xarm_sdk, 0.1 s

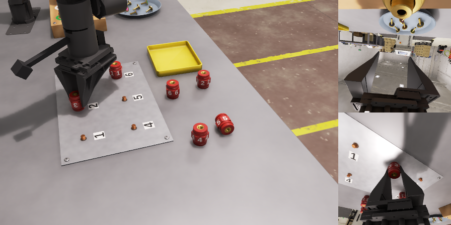R 269 -183 24, 1 1 -100, -80 60 0, 27. L 358 296 106, 89 -6 -46, 10 99 7, 75. Camera 395 -759 435, 8 78 -63, 99 -12 -2
right.set_servo_cartesian([269.3, -182.7, 24.4, -179.8, 0.7, -127.0])
right.set_gripper_position(307)
left.set_servo_cartesian([358.5, 296.0, 106.4, 171.8, 62.3, 166.8])
left.set_gripper_position(850)

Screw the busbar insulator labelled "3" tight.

right.set_servo_cartesian([270.1, -183.6, 24.3, -179.9, 0.9, -152.2])
right.set_gripper_position(269)
left.set_servo_cartesian([358.5, 295.9, 106.4, 171.8, 62.4, 166.6])
